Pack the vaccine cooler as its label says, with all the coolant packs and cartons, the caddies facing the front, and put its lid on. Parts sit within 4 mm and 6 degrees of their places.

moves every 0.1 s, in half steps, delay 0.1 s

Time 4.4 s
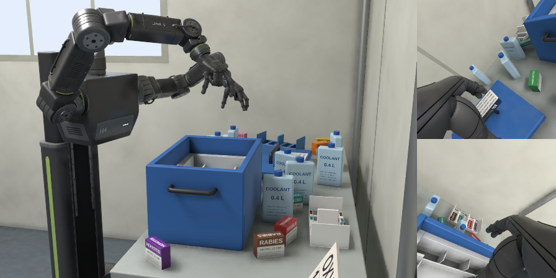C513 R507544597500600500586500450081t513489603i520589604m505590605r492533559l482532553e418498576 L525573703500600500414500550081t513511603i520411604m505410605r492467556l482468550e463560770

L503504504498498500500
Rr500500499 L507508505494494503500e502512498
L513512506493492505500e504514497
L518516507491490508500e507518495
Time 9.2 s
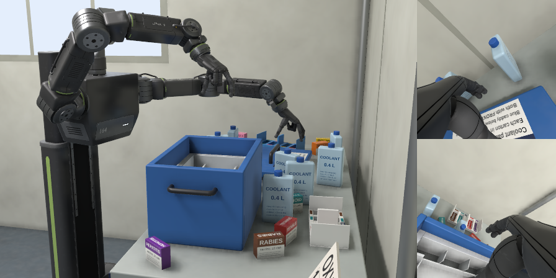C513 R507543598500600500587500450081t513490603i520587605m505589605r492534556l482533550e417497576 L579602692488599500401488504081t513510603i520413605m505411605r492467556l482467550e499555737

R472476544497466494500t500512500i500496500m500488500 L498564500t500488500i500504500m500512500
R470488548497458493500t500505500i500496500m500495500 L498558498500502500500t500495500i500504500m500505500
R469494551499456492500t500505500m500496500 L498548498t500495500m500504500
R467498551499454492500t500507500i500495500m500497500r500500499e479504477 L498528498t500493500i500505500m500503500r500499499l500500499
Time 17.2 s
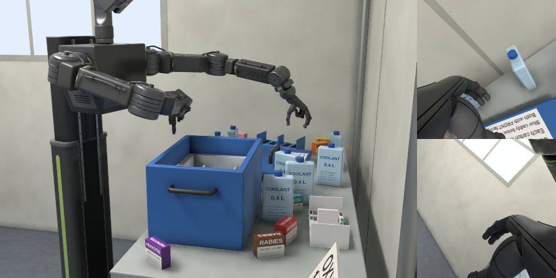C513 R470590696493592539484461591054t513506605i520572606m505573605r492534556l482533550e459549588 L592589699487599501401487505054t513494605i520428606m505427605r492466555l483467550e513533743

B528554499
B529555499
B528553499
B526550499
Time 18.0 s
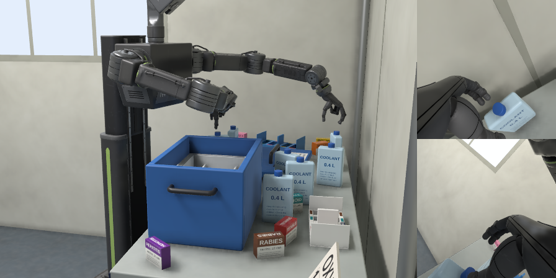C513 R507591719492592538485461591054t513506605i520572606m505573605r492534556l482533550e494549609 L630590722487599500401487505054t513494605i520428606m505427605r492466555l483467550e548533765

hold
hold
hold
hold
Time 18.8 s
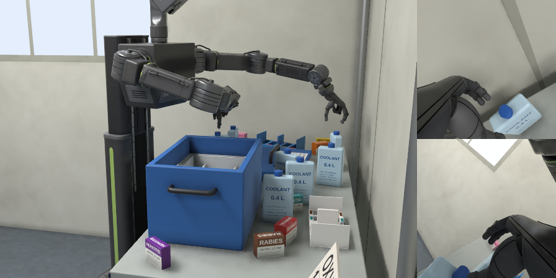C513 R509591720493592538485461591054t513506605i520572606m505573605r492534556l482533550e497549612 L631590723487599501401487505054t513494605i520428606m505427605r492466555l483467550e552533767

hold
hold
hold
R499514494500498500500 L506518491
R500530488500496498500 L513540483
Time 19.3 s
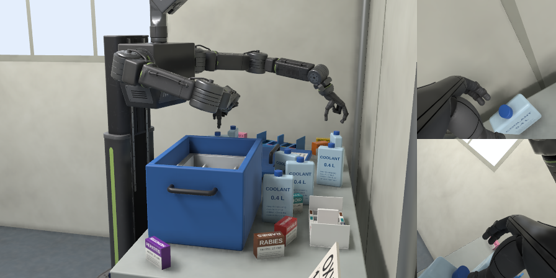C513 R509591720493592538485461591054t513506605i520572606m505573605r492534556l482533550e497549612 L631589723487599501401487505054t513494605i520428606m505427605r492466555l483467550e552533767

R500548488500494498500 L513564483
R499556492 L508576488500502498500t500497500i500502500m500503500
R498560498 L499574496t500495500i500504500m500505500
R496560501t500503500i500498500m500497500 L496562501i500504500m500505500
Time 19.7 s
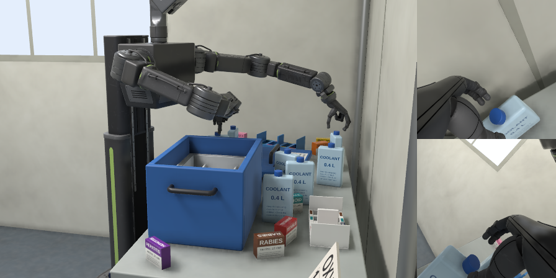C513 R509598718492592538482461590054t513506605i520572606m505573605r492534556l482533550e495555612 L634599720487599501401487506053t513493605i520428606m505428605r492466555l483467550e554537762

R496554501t500505500i500496500m500495500e488534510 L496538501t500495500i500504500m500505500
R496544499m500495500e492526510 Lt500496500i500504500m500505500
R498526498t500504500i500496500m500496500e495514507 Lt500496500i500505500m500505500
Rt500504500i500498500r500500499 Lt500496500i500505500m500505500
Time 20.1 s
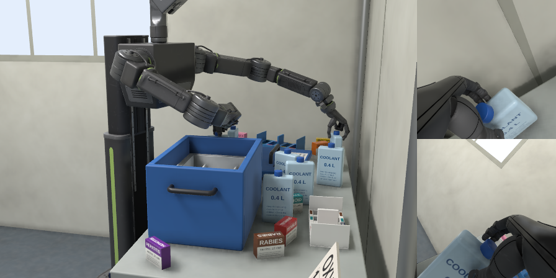C513 R509607719492592538482461590046t513510605i520569606m505569605r492534556l482533550e493561614 L634607720488599500401488506042t513488605i520433606m505434605r492466555l483467550e554540760

Rt500512499i500494500m500494499r500500498l500500498 Lt500496500i500506500m500505500
Rt500503500i500496500m500496500r500500499l501500500 L496498501t500496500i500506500m500505500
Rt500499500i500495500m500495500 Lt500496500i500506500m500501500
Rt500501500i500499500m500499500r500500501l500500501 Lt500496499i500503499m500502499
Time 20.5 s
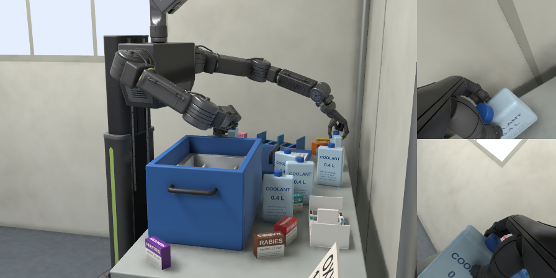C513 R509609718492592538482461590036t513516604i520564606m505564605r492534555l482533549e493562614 L634608720488599500401488506032t513484605i520439606m505440606r492466555l483467550e554540760

Rt501512498i500494499m500496499r500500499l500500499 Lt501485497i499506498m500507498r500500499l500500499
Rt502523495i499490498m500492497r500500497l500500498 Lt502476493i499511497m500512496r500500497l500500498
Rt502527492i499487497m500488496 Lt502473491i499513496m500513495
Rl501500498 Li499514496m499514495l500500498
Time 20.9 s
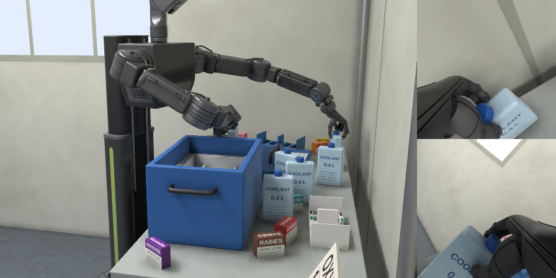C513 R509609718492592538482461590032t513517604i520562605m505562605r492534553l482533548e493562614 L634608720488599500401488506029t513482604i520440605m506440605r492466553l482467548e554540760

Rt502526492i499485497m499486496r500500498l501501498 Li498515496r500500498l501500498
Ri498485496r500500498 Lr500500498
Rr500500498l500500498 Lr500500498l500500498
Rm500487496r500500498l500500498
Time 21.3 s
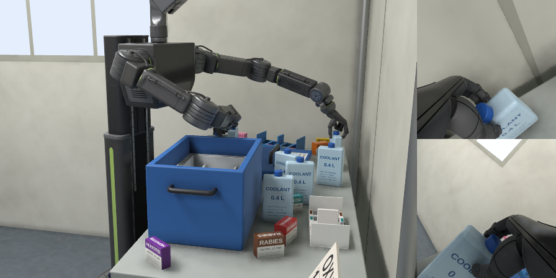C513 R509609718492592538482461590031t513518604i520561605m505561605r492534551l483533546e493562614 L634608720488599500401488506029t513482604i520440605m505441605r492466551l483467546e554540760

Lr500500498l500500498
R498496500t502527491i499487497m500488496r500501498l500501498 L498492498
R498474498500504500500 L496470499500502500500
R497444496500510500500 L495442497500508500500r500499498l500499499
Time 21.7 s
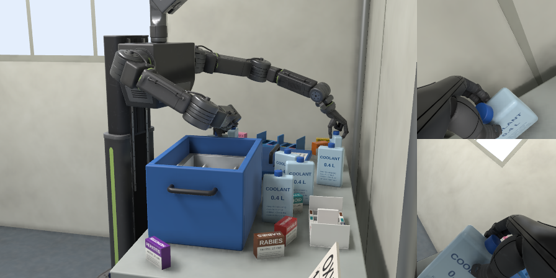C513 R509609718492592538482461590031t513517604i519561605m505561605r492534549l482534544e493562614 L634608720488599500401488506029t513482604i520440605m505441605r492466549l482467544e554540760

R499408492498524498500e529398470 L493404495500520500500
R498380488498536498500r500501499l500501499 L486380492500530500500
R494368479498544500500e524328467 L479362488500538498500e495454525
R491366471498544502500e496386456 L470360481500540500500e494452521
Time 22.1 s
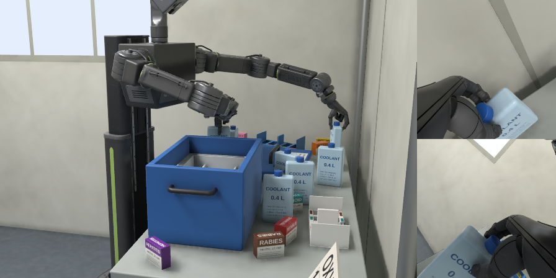C513 R510596717498593537493463593031t513517605i519561605m505561605r492535548l482534543e497547610 L633595720488599502402488515029t513482604i519440605m505441605r492465548l482466543e553536764

R493370461500546502500e471458440 L460364473500540500500r499499499l500499499e493456520
R499376449500548500500e462488438 L451370466500540500500e491462516
R506382436500550500500e460480438 L441376458500542500500e492466514
R508390425498550500500e456466441 L432384454500542500500e495466507
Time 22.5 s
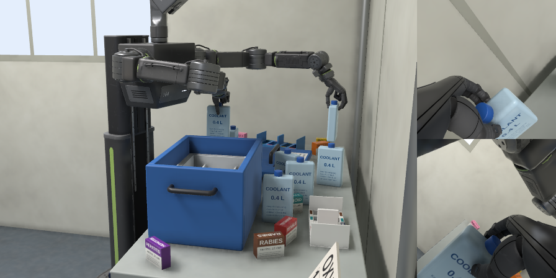C513 R510571710508593535521464591031t512517605i519561605m505561605r492535547l482535543e493532598 L627570715489599505409488541029t513482604i519440605m505441605r491464547l482465543e550526769

R508400415496548503500e450454438 L423394447500542500500e498478502
R509408407496548503500e444450439 L414404441500542500500e500476498
R511418398496548503500e433446435 L406414434500542502500e498470498
R512426390498548502500e423448435 L400426431500542502500e497458494
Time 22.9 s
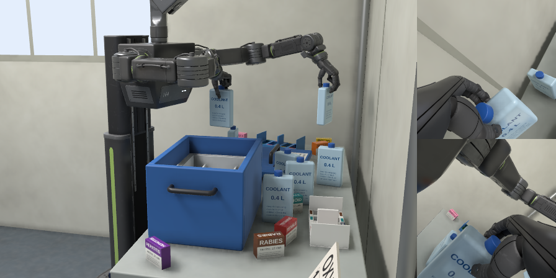C513 R513554695517594530547466581031t512517605i519561605m505561605r492535547l482535543e483524587 L614552706492599507423489562029t513482604i519440605m505441605r491464547l482465543e549522771

R513438384498548502500e413454437 L395436428500540502500e495450495
R512446380496548503500e407462440 L392446425498540502500e498454490
R513456375496548503500e405472447 L390454423498540502500e497454486
R515462375496548503500e404478453 L388464421498542502500e502462479
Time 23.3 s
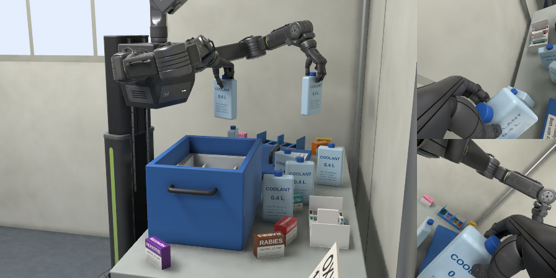C513 R516544675524594523569467565031t512517605i519561605m505561605r492535547l482535543e467517576 L597542693493599509440489579029t513482604i519440605m505441605r491464547l482465543e549514770

R517468373497550505500e405486459 L385472420500542500500e507470474
R516472371499550504500e408492466 L383478420500542500500e512476465
R516478369499550504500e413498471 L383484420500540502500e515480459
R516484369499548504500e419502479 L383488420500540502500e517480450
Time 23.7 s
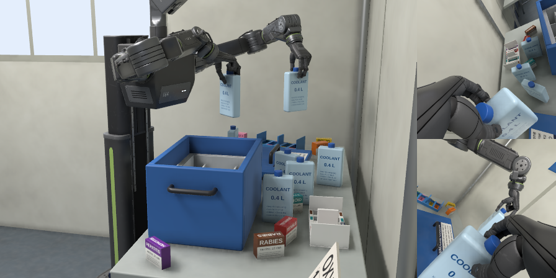C513 R519539655528595515583468546031t512517605i519561605m505561605r492535547l482535543e455515570 L580538681496599511459489590029t513482604i519440605m505441605r491464547l482465543e550510767

R518488368497548505500e428504483 L385498420498540502500e518484446
R518490368497548505500e437506487 L392510425498538502500e518488444
R518496368499548504500e445510490 L416524442498534502500t501474491e516500454
R516504371499548504500e452510493 L442534462498526502500e512508467
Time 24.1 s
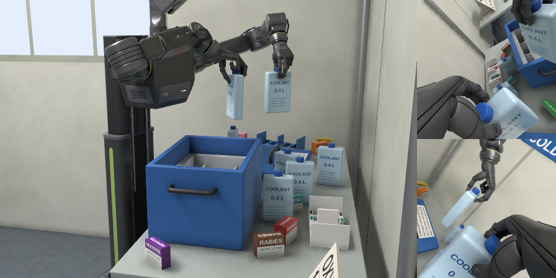C513 R523537632529596507593470520031t512517605i519561605m505561605r492535547l482535543e442516567 L561538668498599511481488598029t513482604i519440605m505441605r491464547l482465543e552507758

R518522377499548504500e460510495 L468528482498516502500e509510482
R516538389499548504500e473514497 Le504506491
R511552419499540504500e487518496 L494502499500502500500
R505556450498532502500e500518498
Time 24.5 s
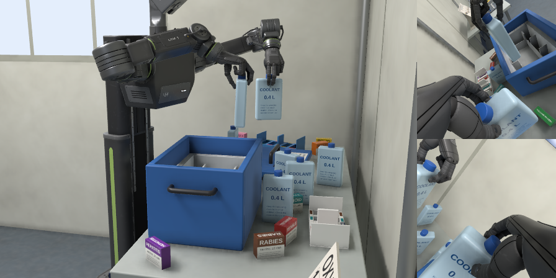C513 R527540611528596499596472493031t512517604i519561605m505561605r492535547l482535543e434518565 L554543662499599511493489599029t512482604i519440605m505440605r491464547l482465543e554508755

R500540480500520502500
R499520494
R498504500
hold
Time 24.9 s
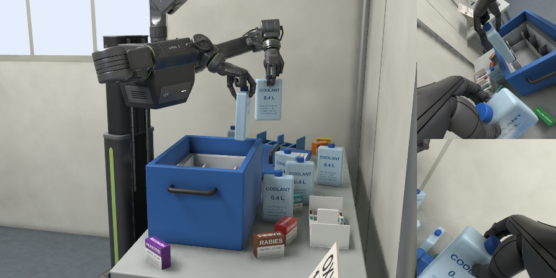C513 R527548604526596495594473479030t512517604i519561605m505561605r492535547l482535543e434520565 L554543662499599512493488599029t512482604i519440605m505440605r491464547l482465543e554508754

hold
hold
hold
R496498503 L498496502
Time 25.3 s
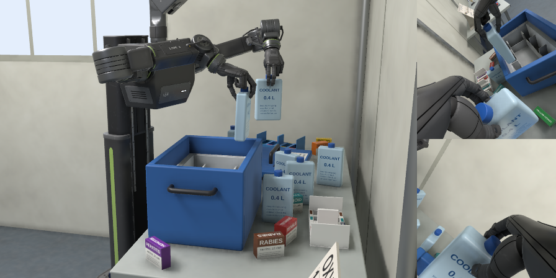C513 R528548604526596495594473479030t512518604i519561605m505561605r492535547l482535543e434520565 L554543662499599512493488599029t512482604i519440605m505440605r491464547l482465543e554508754

L499498504
R496498503
hold
hold
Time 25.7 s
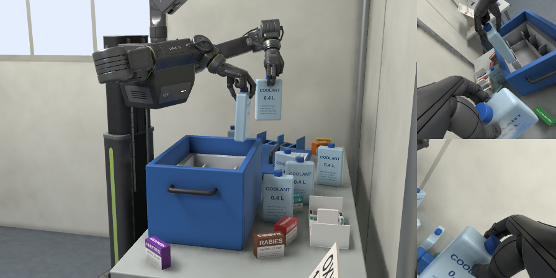C513 R527548604526596495594474479030t512518604i519561605m505561605r492535547l482535543e434520565 L554543663499599512493488599029t512482604i519440605m505440605r491464547l482465543e554508755

R489504504498500498500
R479512506497498496500
R475524507499498494500
R476534504499498492500
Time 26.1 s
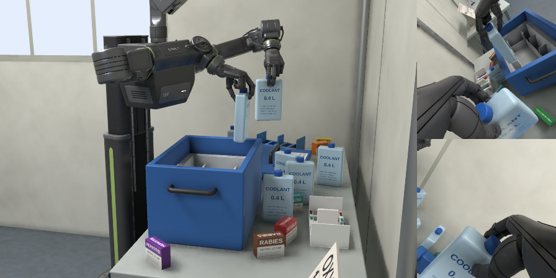C513 R526549604527596494594473480030t512518604i519561605m505561605r492535547l482535543e433521565 L555543663499599512493488599029t512482604i519440605m505440605r491464547l482465543e554508755

R482554503
R491572504
R496582503
R500584502
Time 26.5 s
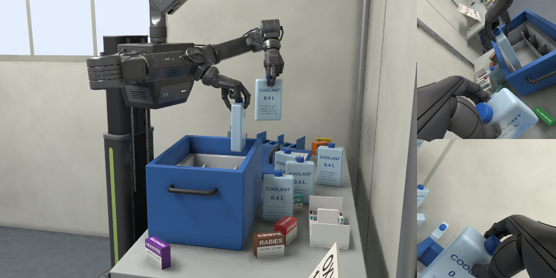C513 R524558605530595494593469481030t512517604i519561605m505561605r492535547l482535543e429526565 L554543663499599512493488599029t512482604i519440605m505440605r491464547l482465543e554508755

R505574503
R509566506
R507564507e519528503
R503568504e513530504
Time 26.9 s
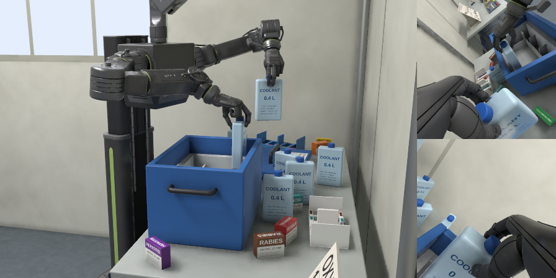C513 R525572605530595494593469481030t512518604i519561605m505561605r492535547l482535543e430533565 L554543662499599512493488599029t512482604i519440605m505440605r491464547l482465543e554508754

R498578502e507532503
R496584501e507540507
R498586500e509540506
R498580500e510540508
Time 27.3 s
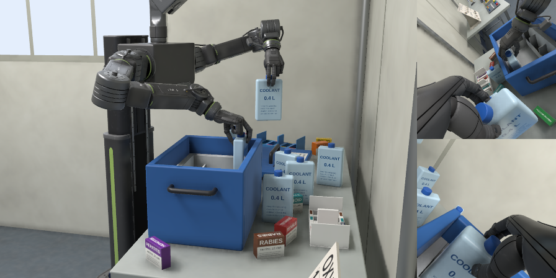C513 R526586605530595494593469481030t512518604i519561605m505561605r492535547l482535543e432539565 L554543663499599512493488599029t512482604i519440605m505440605r491464547l482465543e554508755

R498562502e509530506
R496540503e505522505
R496520503e505510503
Re502504502
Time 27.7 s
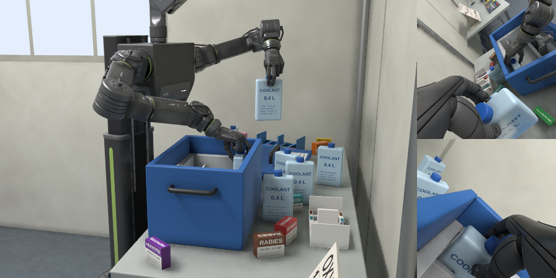C513 R526599605530595494593469481030t512517604i519560605m505560605r492535547l482535543e433545567 L554543663499599512493488599029t512482604i519440605m505440605r491464547l482465543e554508755

hold
hold
hold
R498498500t501515497i500494499m500494499
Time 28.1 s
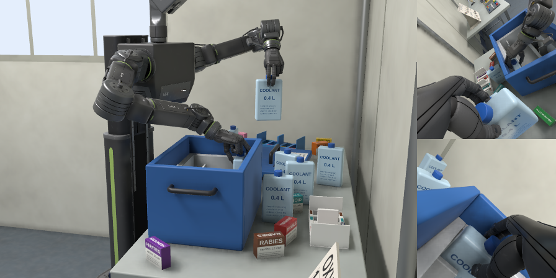C513 R525600605530595494593469481030t512517604i519560605m505560605r492535547l482535543e433545567 L554543663499599512493488599029t512482604i519440605m505440605r491464547l482465543e554508755

R500496500t499500500i500499500m500499500
Rt500499500i500501500m500501500
R498490500t500499500i500502500m500502500
R498474500t500499500i500503500m500503500 Lt503474492
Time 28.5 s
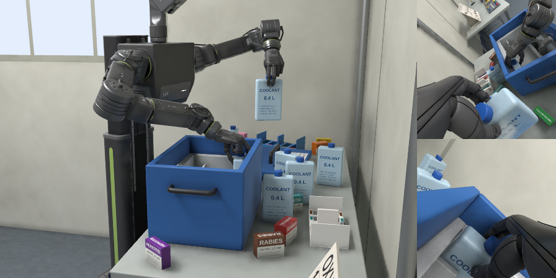C513 R526600605530595494593469481034t512515605i519561605m505561605r492535547l482535543e433545567 L554543663499599511493488599029t512482604i519440605m505440605r491464547l482465543e554508755

R498450502t500498500i500503500m500503500
R503418504t500497500i500503500m500505500
R510396508500496502500i500501500e506450491
R529406525501484508500t500493500i500507500m500511500r500498502l500499503e535442493
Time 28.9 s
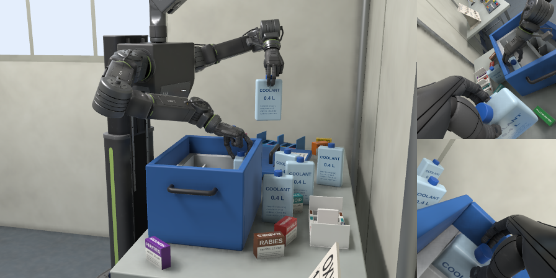C513 R526592605530595494593469480038t512513605i520565605m505563605r492535547l482535543e432542566 L554543663499599512493488599029t513482604i519440605m505441605r491464547l482465543e554508755

R549430544503470514500t500493500i500507500m500511500r500499505
R566458559501460516500m500506500l501498505
R573474566501458518500i500503500m500501500r500500503l500500503
R576486567501456518500r500500502l500500502
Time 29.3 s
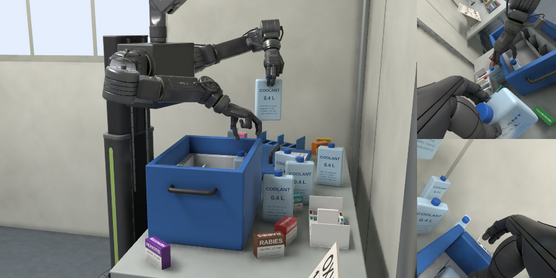C513 R533579611524597498597476494054t512506605i520571605m505574605r492534551l482534546e441533566 L554543663499599512493488599029t513482604i519440605m505441605r491464547l482465543e554508754

R576492567499456518500t501500500m500499500r500500502l500500501
R578498569497456517500l500500501
R578502569497458517500r500500502l500500501e609472549 Le502502498
R578508569495458517500l500500501
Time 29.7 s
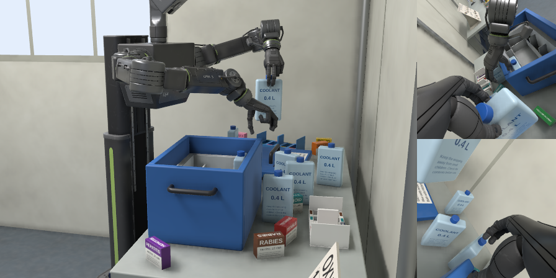C513 R548578625511599503597489523055t513506605i520572605m505573605r492534554l482534548e464527573 L554543663499599512493488599029t513482604i519440605m505441605r491464547l482465543e554508755

R576510567493458516500l501499502
R574518568493458516500
R571526566493458516500
R566540561490458514500
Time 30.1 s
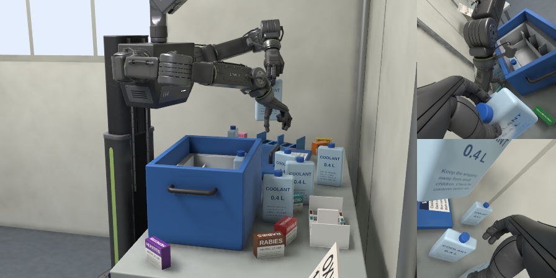C513 R559580635501600501590499544055t513506605i520572605m505573605r492534555l482533550e477526581 L555543663499599512493488599029t513482604i519440605m505441605r491464547l482465543e554508754

R557552552490458514500
R538556538492464510500
R521552523493474507500
R506534509494484503500
